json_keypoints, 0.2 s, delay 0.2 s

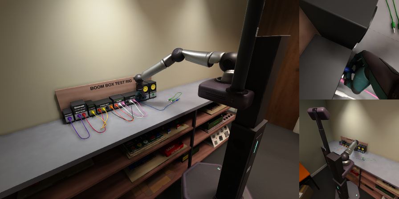R 697 261 30, 30 45 -84, -1 -88 -47, 3, tips 17 34 106, 19 59 108, 7 45 62, -10 44 55, -22 42 50. Base. Camera -317 828 515, 76 -53 -38, -58 -81 -3
{"arm": {"points": [660.5, 207.0, 130.8, 697.2, 270.8, 35.3, 697.0, 250.4, 24.4], "thumb": [16.7, 34.0, 105.9], "index": [18.7, 59.3, 107.7], "middle": [6.6, 44.9, 62.5], "ring": [-9.8, 43.8, 55.5], "little": [-21.9, 41.8, 50.4]}, "base": [0.0, 0.0, 0.000]}

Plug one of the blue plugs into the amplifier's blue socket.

{"arm": {"points": [660.8, 206.5, 130.2, 697.3, 274.6, 37.0, 697.0, 245.9, 21.6], "thumb": [17.6, 28.3, 105.9], "index": [16.8, 65.3, 107.7], "middle": [6.6, 44.5, 69.5], "ring": [-9.7, 39.2, 61.3], "little": [-20.9, 39.3, 57.0]}}
